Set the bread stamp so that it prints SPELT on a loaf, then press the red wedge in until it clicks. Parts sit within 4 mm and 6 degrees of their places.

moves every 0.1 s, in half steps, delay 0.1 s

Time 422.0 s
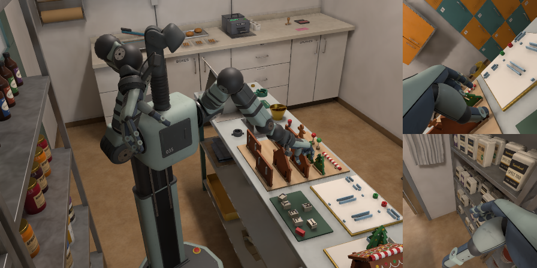C532 R466606422561575472443516419081t513490603i518589604m503590605r489590602e441603510 L590719540521598502407521470027t513488604i513433605m505464563r492466556e515621531

L462558414512498523500e537530491
L460558416514498521500e526544474
L459560420516498520500e521556464
L459560422520498520500e514568457
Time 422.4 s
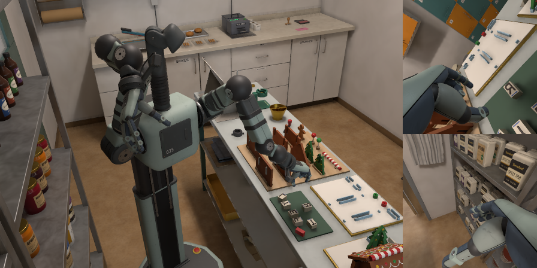C532 R466606423561575472443516419081t513490603i518589604m503590605r489590602e441603510 L581734519502599514405507470027t513488604i513433605m505464563r492466556e523631526

L460562428520498520500e514576459
L472558455513500513500e513566469
L487548485e510550479
L496528498
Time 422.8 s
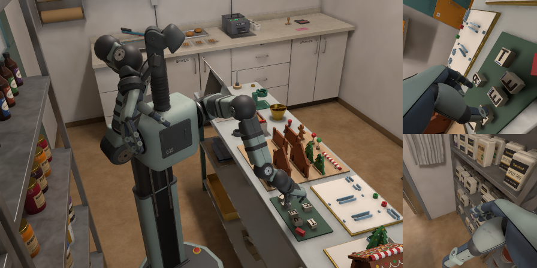C532 R466607422561575473443516419081t513490603i518589604m503590605r489590602e441603510 L575747509492597525405500469027t513488604i513433605m505464563r492466556e526644519

L500508502500500500500
hold
hold
hold
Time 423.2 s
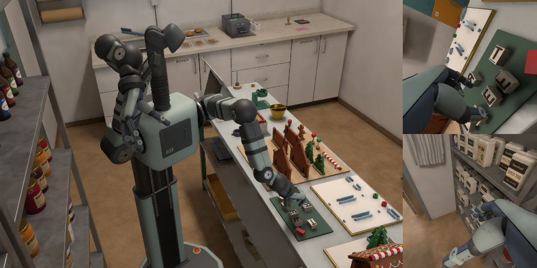C532 R466606423561575472443516419081t513490603i518589604m503590605r489590602e441603510 L575748509492597525405500469027t513488604i513433605m505464563r492466556e526646519

hold
hold
L502498504
hold
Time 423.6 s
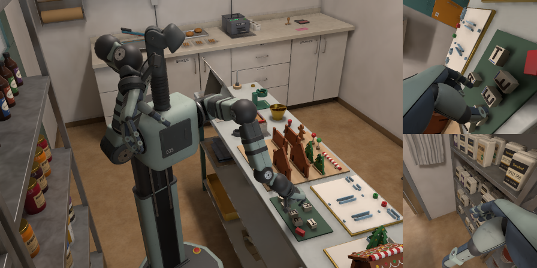C532 R466607422561575472443516419081t513490603i518589604m503590605r489590602e441603510 L575748509492597525405500469027t513488604i513433605m505464563r492466556e526645519

hold
hold
L500514502
L500528502500502500500
L500530502
